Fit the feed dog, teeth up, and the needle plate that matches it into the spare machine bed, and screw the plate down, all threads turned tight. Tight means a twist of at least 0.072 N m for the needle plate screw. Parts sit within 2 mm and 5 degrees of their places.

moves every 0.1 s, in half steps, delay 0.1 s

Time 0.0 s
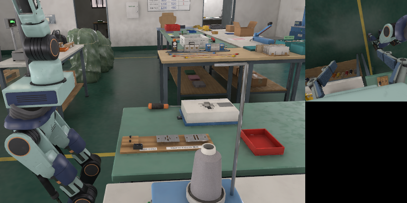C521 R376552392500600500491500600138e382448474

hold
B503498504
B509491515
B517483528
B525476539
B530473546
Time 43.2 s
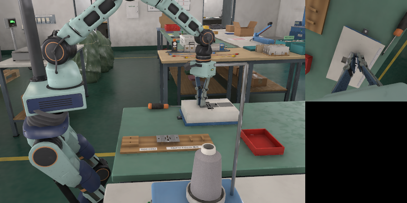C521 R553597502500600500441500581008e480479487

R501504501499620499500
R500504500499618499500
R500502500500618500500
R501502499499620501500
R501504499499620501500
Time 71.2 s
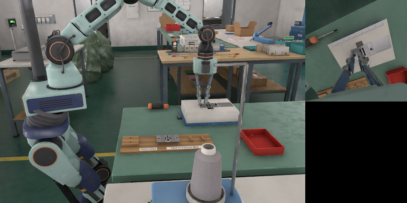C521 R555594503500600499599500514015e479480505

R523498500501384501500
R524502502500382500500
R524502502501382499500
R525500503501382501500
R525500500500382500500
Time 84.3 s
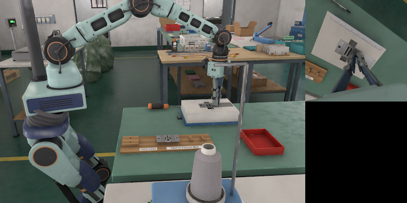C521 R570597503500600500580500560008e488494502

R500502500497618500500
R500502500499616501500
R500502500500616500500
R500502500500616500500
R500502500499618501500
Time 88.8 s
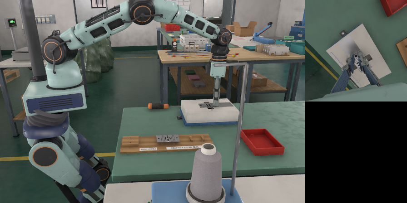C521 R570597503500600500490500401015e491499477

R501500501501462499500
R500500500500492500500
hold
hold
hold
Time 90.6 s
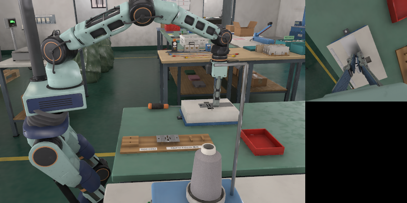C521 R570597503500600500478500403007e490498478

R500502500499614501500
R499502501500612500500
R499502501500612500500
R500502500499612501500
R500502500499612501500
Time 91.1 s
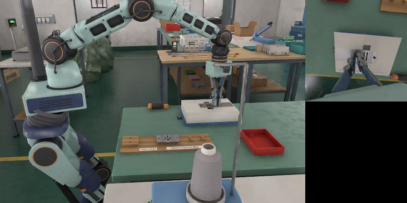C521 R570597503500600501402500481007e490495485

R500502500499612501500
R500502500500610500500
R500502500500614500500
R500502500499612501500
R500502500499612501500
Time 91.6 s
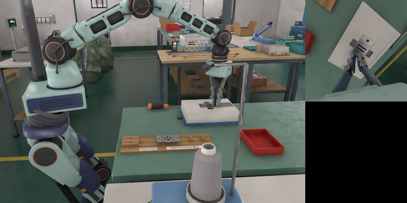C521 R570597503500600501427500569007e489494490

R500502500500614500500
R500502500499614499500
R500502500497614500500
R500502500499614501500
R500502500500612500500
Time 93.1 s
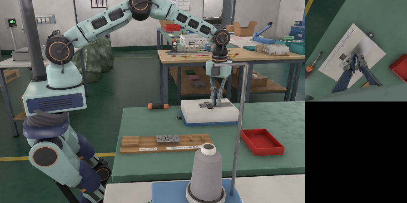C521 R570597503500600500582500443007e488496509

R500502500499556501500
R500502500500556500500
R500502500500558500500
R500502500500556500500
R500502500500556500500
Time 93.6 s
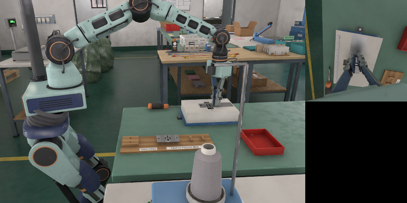C521 R570597503500600500537500407008e488498512

R497502500500556500500
R497498500499544501500
R497490500499522501500
R500488500
R500486500500500500500
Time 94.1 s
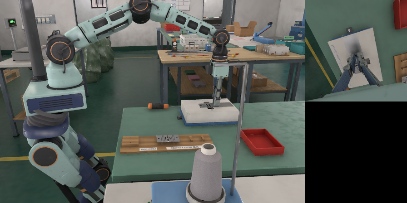C521 R570597503500600500502500400008e487499514

hold
hold
R500492500
R500498500500498500510
R500500500500498500507
hold
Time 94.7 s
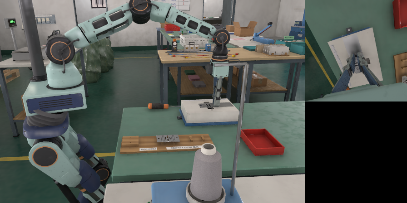C521 R570597503500600500502500400015e488499514

hold
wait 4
R500484500
R497466500500496500540
R489448500501472499540
R479442498500444500540
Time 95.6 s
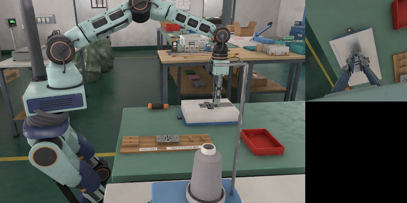C521 R570594503500600500503500400015e487497514

R475438497500430500539
R473440498500426500500
R472438497501422501500
R472440497501422501500
R475444497500428500500
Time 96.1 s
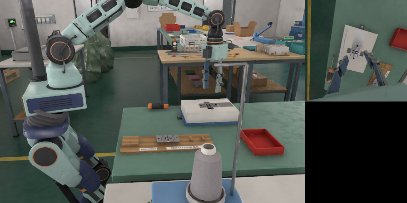C521 R563577503501600500562500421060e479482511

R476446498500434500500
R482462498500450503500
R489476497499466501500
R494490500500484500500
hold
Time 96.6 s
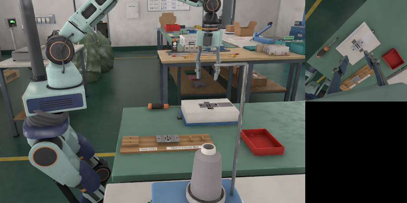C521 R557565502500600500593500464060e472473507

hold
hold
hold
R500498500
hold
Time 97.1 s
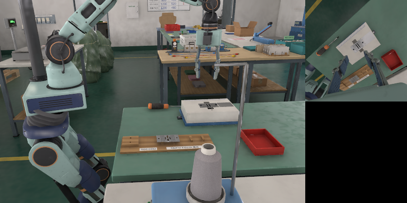C521 R557565502500600500594500465060e472473507

hold
hold
hold
hold
hold
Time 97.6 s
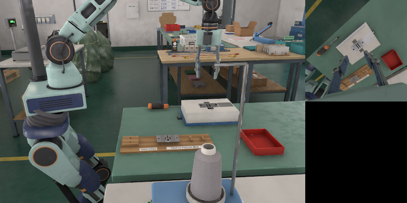C521 R557565502500600500594500465060e472473507

hold
hold
hold
hold
hold
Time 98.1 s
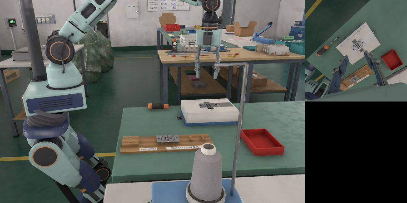C521 R557565502500600500594500465060e472473507

done
